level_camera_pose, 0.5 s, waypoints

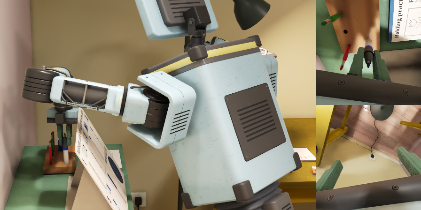R 164 586 2183, 1 100 0, -66 0 -75, 110. L -313 653 1700, 4 100 -8, 98 -5 -19, 18. Base. Camera 762, 1 29 96, 100 -3 0
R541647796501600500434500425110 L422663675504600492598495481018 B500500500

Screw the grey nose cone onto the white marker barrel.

L423664673501600499598499479000
